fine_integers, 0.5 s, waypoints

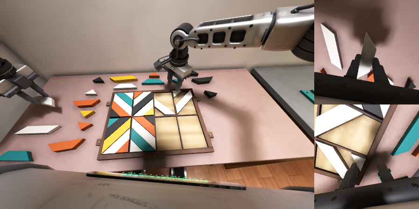R 477 -48 60, 0 0 -100, 73 68 0, 45. L 343 497 82, 0 0 -100, 99 -15 0, 30. Base. Head 4 55. Camera 112 5 414, 57 4 -82, 7 -100 0
47747,-4846,5970,12543,28784,23,4519,34263,49686,8180,23839,20445,37,2956,0,0,0,699,9590

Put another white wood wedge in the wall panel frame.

52321,-420,6258,20754,23596,-26,4519,33526,36743,9381,29838,9771,-41,0,-13,4,-1,695,9578
